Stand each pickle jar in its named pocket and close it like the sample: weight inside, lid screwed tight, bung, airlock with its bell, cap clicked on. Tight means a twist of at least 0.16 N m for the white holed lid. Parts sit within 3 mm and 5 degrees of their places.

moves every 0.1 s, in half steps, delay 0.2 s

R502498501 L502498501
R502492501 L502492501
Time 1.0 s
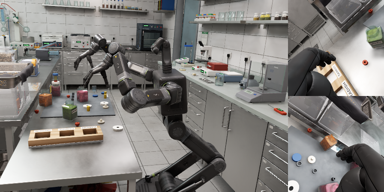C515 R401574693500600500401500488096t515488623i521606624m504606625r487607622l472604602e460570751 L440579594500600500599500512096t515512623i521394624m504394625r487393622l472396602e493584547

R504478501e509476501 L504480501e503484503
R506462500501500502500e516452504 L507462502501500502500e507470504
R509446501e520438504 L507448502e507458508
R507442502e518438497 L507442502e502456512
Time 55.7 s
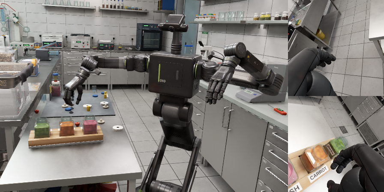C515 R415599574499600500432499427022t515530623i523567624m506566624r490541565l479539558e417558670 L580567516500600500566500575096t515512623i521394624m504394625r487393622l472396602e659558559

hold
hold
B497502498
B487506491
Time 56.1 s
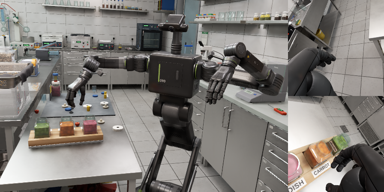C515 R417600575500600500432500427032t515523624i523570626m506571626r490541566l478539560e417558671 L580567516500600500566500575096t515512623i521394624m504394625r487393622l472396602e659558559

B473513482
R509492508 B461519474
B452524469
B448526466
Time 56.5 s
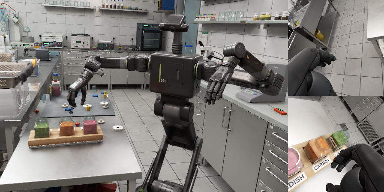C515 R419602581501600500430501428032t515523625i523570626m506571626r490541566l478539560e422558679 L579568517501600500568499573096t515512623i521394624m504394625r487393622l472396602e661558560

B451525467
B458522471
B468516478
B480509487
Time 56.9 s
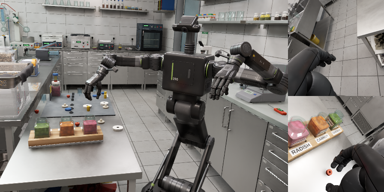C515 R435600610500600499424499436032t515523625i523570626m506571626r490541566l478539560e446558704 L589567531500600499575501566096t515512623i521394624m504394625r487393622l472396602e672558564

hold
hold
hold
hold
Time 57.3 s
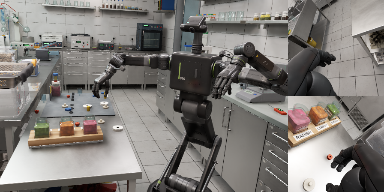C515 R442600621500600500421499439032t515523625i523570626m506571626r490541566l478539560e457559715 L593567535500600500578500563096t515512623i521394624m504394625r487393622l472396602e676558564

hold
hold
hold
hold
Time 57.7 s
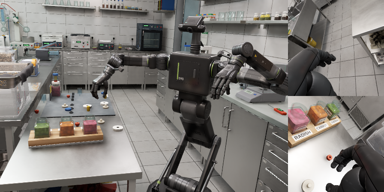C515 R441601620500600500421500439032t515523625i523570626m506571626r490541566l478539560e457559715 L591567534500600500578500563096t515512623i521394624m504394625r487393622l472396602e677558564

hold
R500536500
R502574499
R502598501
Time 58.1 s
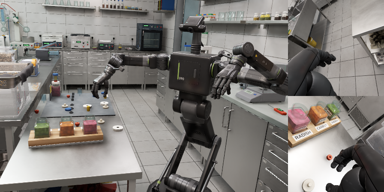C515 R441600620500600500421500439032t515523625i523570626m506571626r490541566l478539560e457558715 L592567534500600500578500563096t515512623i521394624m504394625r487393622l472396602e677558565

R502598501
R502598501
R502590501
R500558500
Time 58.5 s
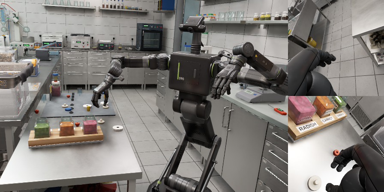C515 R442617620500600500421500439032t515523625i523570626m506571626r490541566l478539560e457563715 L592567534500600500578500563096t515512623i521394624m504394625r487393622l472396602e677558565

R500522500500500500500
R500500500
hold
hold
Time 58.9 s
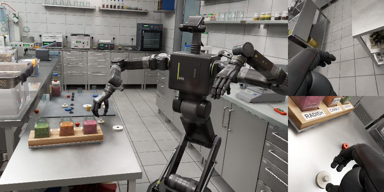C515 R442629620500600500421500439032t515523625i523570626m506571626r490541566l478539560e457567714 L591567534500600500578500563096t515512623i521394624m504394625r487393622l472396602e677558564

R501516502
R501534502
R502540501
R500532500
R500520500
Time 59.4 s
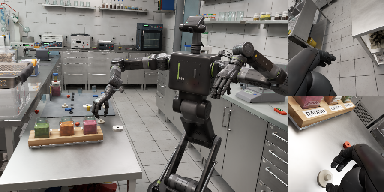C515 R442633620500600500421500439032t515523625i523570626m506571626r490541566l478539560e457568713 L592567534500600500578500563096t515512623i521394624m504394625r487393622l472396602e677558564

hold
hold
hold
Rt500506500i500495500m500495500
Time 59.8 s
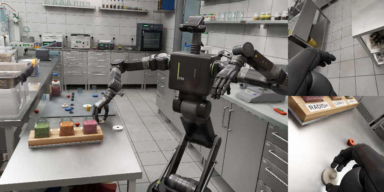C515 R442637620500600500421500439032t515523625i523570626m506571626r490541566l478539560e457570713 L591567534500600500578500563096t515512623i521394624m504394625r487393622l472396602e677558564

R501498502
Rt500506500i500494500m500494500
Rt500505500i500494500m500494500
Rt500499500i500494500m500500499
Ri500494500
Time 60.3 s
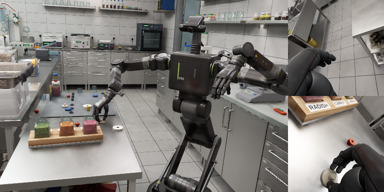C515 R442637620500600500421500439022t515529625i523565626m506566626r490541566l478539560e457570713 L591567534500600500578500563096t515512623i521394624m504394625r487393622l472396602e677558564

Ri500494500
Ri500494500
Ri500494500
Rt500504499i500498499
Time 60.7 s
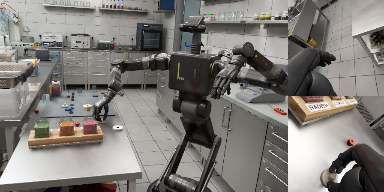C515 R442637620500600500421500439018t515529625i523558626m506565625r490541566l478539560e457570713 L592567534500600500578500563096t515512623i521394624m504394625r487393622l472396602e677558564

Rt501509498i499497498m500497499r500500498l501500498
Rr500500497
Rt500503499i500498499m500499500r500500497l501500497
Rr500500497
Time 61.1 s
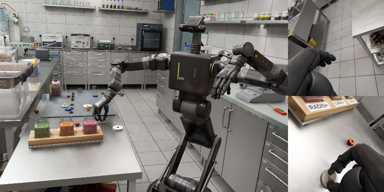C515 R442637620500600500421500439014t515531624i524554625m506565625r490541566l479539559e457570713 L592567534500600500578500563096t515512623i521394624m504394625r487393622l472396602e677558564

Rr500500497l500500498
Rt501502500r500501498l500501498
R500496500
R500492500r500501499
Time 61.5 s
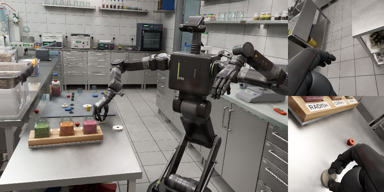C515 R442637620500600500421500439012t514532624i524554625m506564624r490540562l479539556e457570713 L591567534500600500578500563096t515512623i521394624m504394625r487393622l472396602e677558564

R500486500t501503500i499497499m500499500
R500480500
R500472500t501504499i499496499
R500464500m500499500r500500499
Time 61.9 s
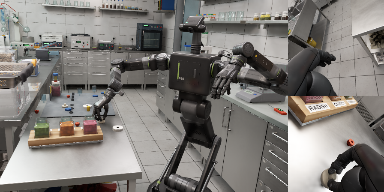C515 R442636620500600500421500439012t515532624i524554625m506564624r490541561l479540555e457569713 L591567534500600500578500563096t515512623i521394624m504394625r487393622l472396602e677558564

R501466502l500500499
Rt502504499i499495498
hold
hold
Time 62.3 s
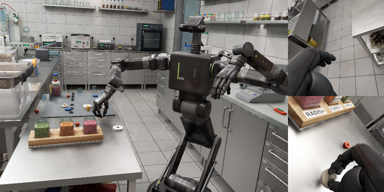C515 R442630620500600500421500439011t515532624i524554625m506563624r490541560l479540554e457567714 L591567534500600500578500563096t515512623i521394624m504394625r487393622l472396602e677558564

Rt502505499m500499500r500501499
hold
R499498498l500501499
hold
Rt502506499r500500499
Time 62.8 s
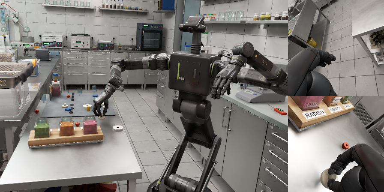C515 R442630620500600500421500439010t515532624i524553625m506562624r490542559l478540554e457567714 L591567534500600500578500563096t515512623i521394624m504394625r487393622l472396602e677558564

R500500500i498495499
Rm500499500
Ri498493498l500500499
R501494498t502507498i498492497m500498499r499500499
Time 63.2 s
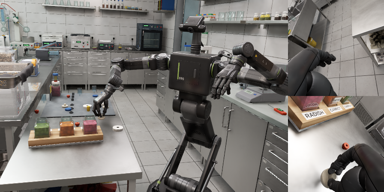C515 R442630620500600500421500439010t515533624i524554626m506562624r490542558l478541553e457567714 L591567534500600500578500563096t515512623i521394624m504394625r487393622l472396602e677558564

R500478479501498502500
R497458457501496502500r500501499
R495440435501494502500e489486443
R494430418501492502500t502508498
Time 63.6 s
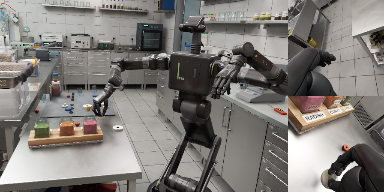C515 R442628618500600500421500438008t515533624i524553626m506560624r490542557l478541552e457567713 L591567535500600500578500563096t515512623i521394624m504394625r487393622l472396602e677558564

R493428410502492501500r500500499l501501499
R494430406502492501500
R492434406501492502500
R492436406499492502500
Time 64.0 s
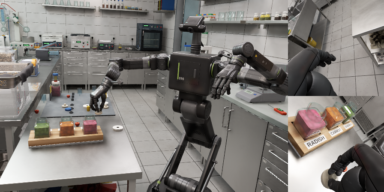C515 R440615602499600501425500434008t514533624i524553626m506560623r490543557l478542551e455565699 L591567534500600500578500563096t515512623i521394624m504394625r487393622l472396602e677558564

R493438404499492502500
R493442404501492502500
R494460397501490504500
R494482397501490504500
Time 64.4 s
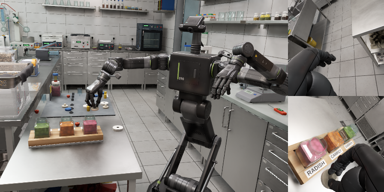C515 R438603582498600502428500430008t514533624i524553626m506560623r490543556l479542551e456561681 L591567534500600500578500563096t515512623i521394624m504394625r487393622l472396602e677558564

R495504416
R494512445499496502500
R495512476
Rt504508498i498492497
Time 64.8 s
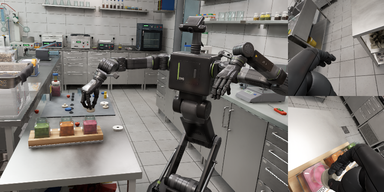C515 R437600563497600503432500426008t514533624i524553626m506560623r490543556l479542551e462558661 L592568534500600500578500563096t515512623i521394624m504394625r487393622l472396602e677558564

hold
hold
hold
R501498502
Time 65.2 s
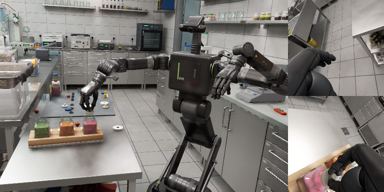C515 R437601562496600502433499426008t515533624i524553626m506560623r490543556l479542551e463559658 L592567534500600500578500563096t515512623i521394624m504394625r487393622l472396602e677558565

hold
R501496504
hold
R499496504
hold
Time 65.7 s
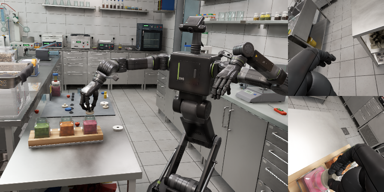C515 R437601561496600502433499426008t515533624i524553626m506560623r490543556l479542551e463559658 L592568534500600500578500563096t515512623i521394624m504394625r487393622l472396602e677558565

hold
R499506502493500498500
R499512502489500497500
R497514505489500497500
R499510504
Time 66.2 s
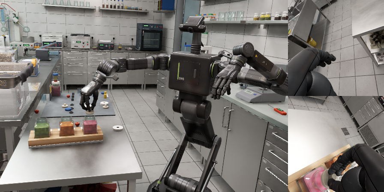C515 R437602562496600501433498426008t515533624i524553626m506560623r490543556l479542551e463559658 L592568534500600500578500563096t515512623i521394624m504394625r487393622l472396602e677558565

R499510504
R501512502
R501518502
R501522502
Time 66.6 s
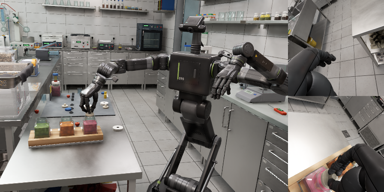C515 R437604562497600496433495426008t515533624i524553626m506560623r490543556l479542551e462562661 L591567534500600500578500563096t515512623i521394624m504394625r487393622l472396602e677558565

R501524502
R499522502
R499514502
R499508504
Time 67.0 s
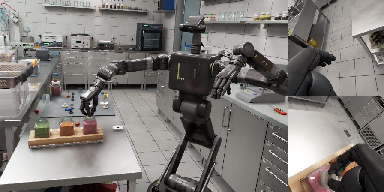C515 R437609562497600496433495426008t515533624i524553626m506560623r490543556l479542551e462564661 L592568534500600500578500563096t515512623i521394624m504394625r487393622l472396602e677558565

hold
hold
hold
R499502504t502504499i499496499m500502501
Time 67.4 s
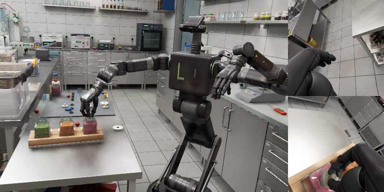C515 R437610561497600496433495426007t515533624i524553626m506557622r490543556l479542551e462565661 L592568534500600500578500563096t515512623i521394624m504394625r487393622l472396602e677558564

R499500504t500500499i500499500m500501500
R499498504t500499500i500501500
Rt500498500i500501499m500502500
Rt500498500i500502499m500504500
Rt500497500i500503500m500505501
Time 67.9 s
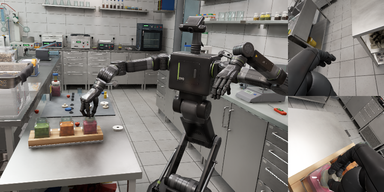C515 R437610562497600496433495426009t515532624i524554626m506557622r490543556l479542551e462564661 L592568534500600500578500563096t515512623i521394624m504394625r487393622l472396602e677558564

Rt500490500i500512500m500513503r500499502l500498502
R499498502t500488501i500514500m500517504r500498506l501498503
R499490502t500487501m501519504l501498506
R499476502t500485502i501511501m501520505l500499505
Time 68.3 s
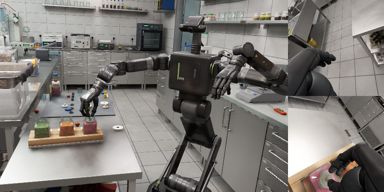C515 R437610562497600496433495426012t515531624i524557626m506560621r490543556l479542551e462564661 L592568534500600500578500563096t515512623i521394624m504394625r487393622l472396602e677558565

R498452501t501482502i501511501m501521504r500500502l500499503
R501432502t501479503i501510501m500521504r500500502l500500502
R504450505t500494501i500502501m500502501r500500502l500500502
Rt500506500i500497500m500489499r500500502
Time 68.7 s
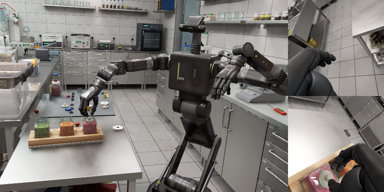C515 R436606561497600496433495426034t515524624i524570625m507577626r490541563l479539557e462563661 L591568534500600500578500563096t515512623i521394624m504394625r487393622l472396602e677558564

Rt500509500m500486499r500500502
hold
Ri500499500
hold
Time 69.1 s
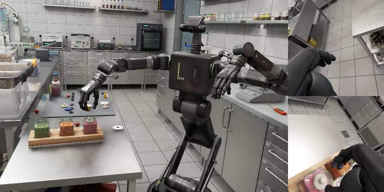C515 R437600562497600496433495426035t515521625i524570625m507574626r490541565l478539559e462560661 L592567534500600500578500563096t515512623i521394624m504394625r487393622l472396602e677558565

hold
hold
R499498504
hold
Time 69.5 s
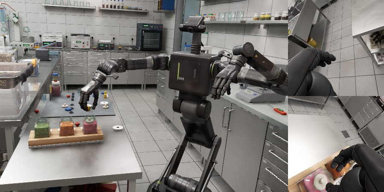C515 R437600562497600496433495426031t515524625i524569625m507570625r490541566l478539559e462560661 L592568534500600500578500563096t515512623i521394624m504394625r487393622l472396602e677558565

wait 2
R485498527500504500500t500499500i500501500
R469496556502508499500
R452498584502514499500
R446500598499516498500
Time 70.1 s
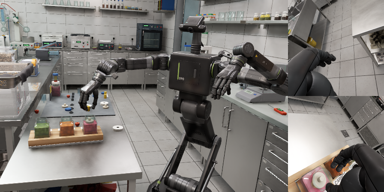C515 R435600565497600497432495427031t515524625i524570625m507570625r490541566l478539559e461560662 L592568534500600500578500563096t515512623i521394624m504394625r487393622l472396602e677558565

R442502604499516498500
R442504604502516499500
R442506604502516499500
R442508604502518499500
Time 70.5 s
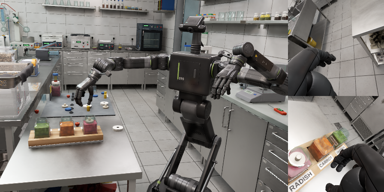C515 R425601583497600497424496435032t515523625i524570625m507570625r490541566l478539559e456560677 L591567534500600500578500563096t515512623i521394624m504394625r487393622l472396602e677558565

R443510601501518498500
R441512602501516498500
R441514602500516500500
R443514601500516500500
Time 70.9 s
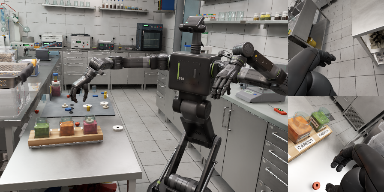C515 R413603603498600498417497444032t515523625i524570625m507570625r490541566l478539559e454560693 L591567534500600500578500563096t515512623i521394624m504394625r487393622l472396602e677558565

R444518603502518499500
R443520601501518498500
R443522601500516500500
R444524599500516500500
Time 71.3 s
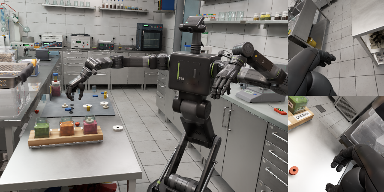C515 R402607623498600499411498454032t515523625i524570625m507570625r490541566l478539559e455561707 L591567534500600500578500563096t515512623i521394624m504394625r487393622l472396602e677558564

R444526599502516499500
R444528599501516498500
R444530599500516500500
R444532599500518500500
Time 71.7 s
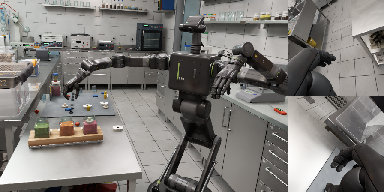C515 R392611641499600499407499463032t515523625i524570625m507570625r490541566l478539559e457561718 L591567535500600500578500563096t515512623i521394624m504394625r487393622l472396602e677558565

R446534596502516499500
R447534594502516499500
R446534596500516500500
R448534591500516500500
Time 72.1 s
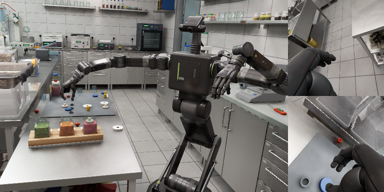C515 R380619663500600500403500475032t515523625i524570625m507570625r490541566l478539559e459561724 L591567535500600500578500563096t515512623i521394624m504394625r487393622l472396602e677558565

R455532579500514500500
R466528559500510500500
R483516532500506500500
R495504512
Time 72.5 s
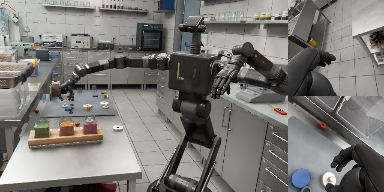C515 R370626680501600500401500485032t515523625i524570625m507570625r490541566l478539559e460563725 L591567535500600500578500563096t515512623i521394624m504394625r487393622l472396602e677558565

hold
hold
hold
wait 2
R501498496
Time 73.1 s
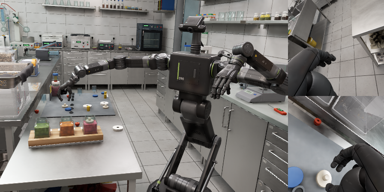C515 R369627683500600500401500486032t515523625i524570625m507570625r490541566l478539559e460564724 L591567535500600500578500563096t515512623i521394624m504394625r487393622l472396602e677558564

hold
hold
R501496498
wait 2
R500516500
R498534501
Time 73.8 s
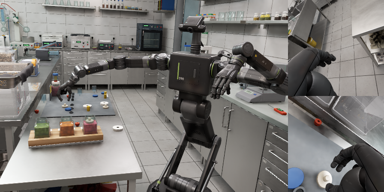C515 R368627682500600500401500486032t515523625i524570625m507570625r490541566l478539559e460564724 L591567535500600500578500563096t515512623i521394624m504394625r487393622l472396602e677558564

R500542500
R500534500501500502500
R502518499
R502506499
